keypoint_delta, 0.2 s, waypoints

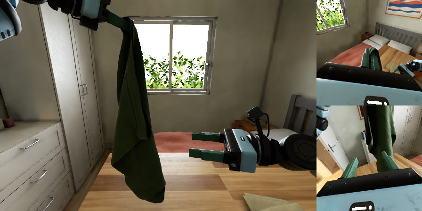R 97 190 319, -95 8 32, 31 -3 95, 70. L -92 -118 441, 73 24 64, 61 19 -76, 3. Base. Head 0 15. Camera 550, 0 26 97, 100 0 0

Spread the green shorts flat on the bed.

R500500500500500499500500499 L500500499497498505503500498 B500500500
